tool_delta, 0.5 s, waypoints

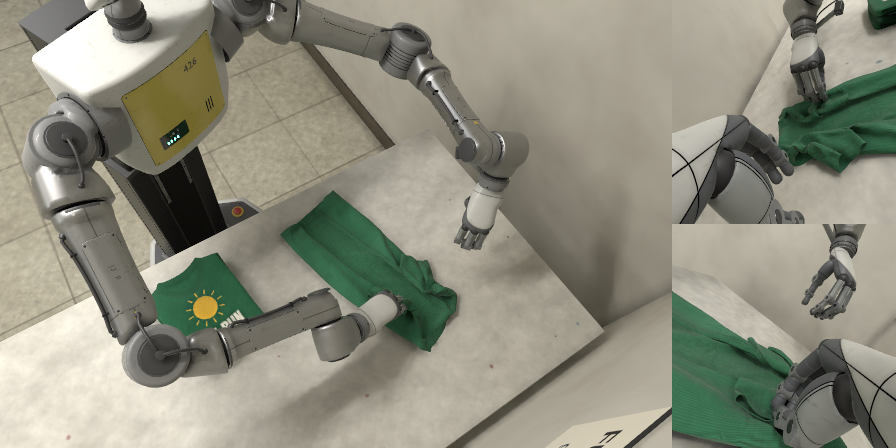R 155 1135 360, 27 94 20, 76 -34 56, 0, tips 19 52 128, 24 64 134, 7 62 133, -11 63 132. L 341 1023 525, 2 100 9, 27 -9 96, 38, tips 14 -24 134, 25 -77 136, 7 -78 135, -12 -78 131. Base. Camera 1165, 3 89 46, 100 -3 0

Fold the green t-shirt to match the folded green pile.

R501503502t502523488i497479492m499489497r500495500 L500500500500500500499t500500500i500500500m500500500r500500500 B500500500
